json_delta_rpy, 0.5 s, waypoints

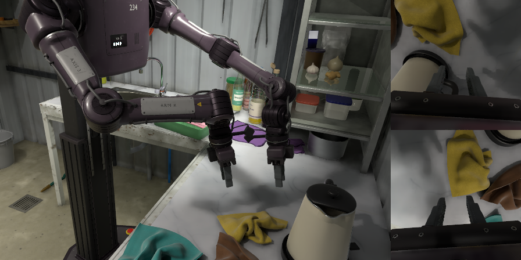R 522 17 150, 22 6 -97, 66 -75 10, 38. L 659 115 150, 25 -7 -97, -14 99 -10, 38. Camera 836 -714 676, -47 78 -42, 85 53 5

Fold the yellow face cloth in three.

{"right": {"position": {"x": 7.7, "y": 9.2, "z": -0.8}, "rotation": {"roll": 0.1, "pitch": -0.4, "yaw": 0.5}}, "left": {"position": {"x": 23.1, "y": -4.0, "z": -1.0}, "rotation": {"roll": 0.2, "pitch": -0.2, "yaw": 0.8}}}
